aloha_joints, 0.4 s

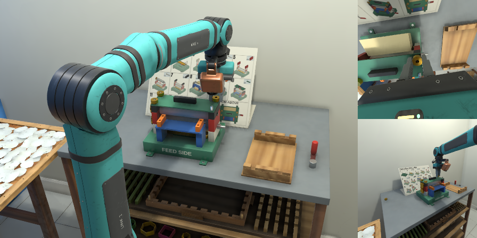R joints 32 -3 101 0 82 163, 539 -297 180, 0 0 -100, -25 -97 0, 23. Base. Camera -545 -185 737, 86 1 -50, -2 -100 -5
[0.555, -0.056, 1.765, -0.001, 1.431, 2.839, 0.21, 0.000, 0.000, 0.000]

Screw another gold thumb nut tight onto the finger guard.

[0.555, -0.056, 1.765, -0.001, 1.431, 2.839, 0.35, 0.000, 0.000, 0.000]
